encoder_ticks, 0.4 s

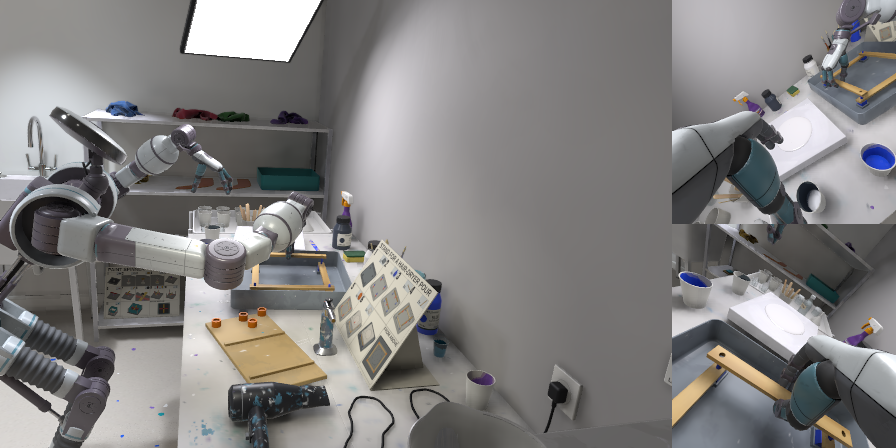R joints 117 21 -72 78 96 -69 -30, 835 94 885, 1 2 -100, 13 99 2, 18, tips 22 39 153, 30 77 154, 6 77 154. L joints 47 78 25 124 85 -92 21, 564 463 1046, 0 1 -100, -99 17 0, 119, tips 21 14 152, 30 -130 154, 6 -130 154. Torso joints 275. Base. Camera 422 -1787 1560, 29 92 -27, 96 -28 8
3379,2292,1232,2933,3142,1264,1702,18,22,39,153,30,77,154,6,77,154,2580,2931,2336,3463,3013,999,2285,119,21,14,152,30,-130,154,6,-130,154,275,0,0,2048

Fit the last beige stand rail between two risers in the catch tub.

3370,2291,1232,2933,3137,1270,1697,3,26,73,139,29,55,146,6,64,149,2580,2931,2335,3463,3013,999,2285,119,21,13,152,30,-130,154,6,-130,154,275,0,0,2048
